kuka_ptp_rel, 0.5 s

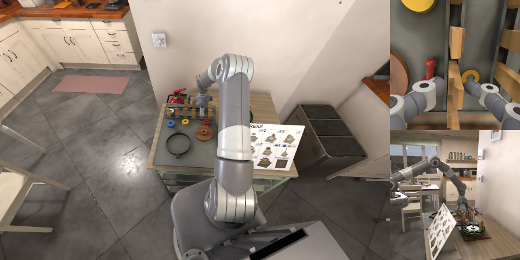R joints 25 56 15 82 -33 48 9, 695 -172 92, 6 -3 -100, 92 -39 7, 24, tips 0 -25 176, 30 124 158, 0 22 178, -30 125 157. Torso joints 829. Base. Camera 9 132 908, 55 -20 -81, -34 -94 0

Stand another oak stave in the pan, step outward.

PTP_REL {A1 -0.28, A2 1.45, A3 -0.37, A4 -0.53, A5 0.08, A6 -1.12, A7 0.47}
GRIP(19.3)
SET_thumb({thumb_x 0.0, thumb_y 4.6, thumb_z 0.0})
SET_middle({middle_x 0.0, middle_y -3.5, middle_z 0.0})
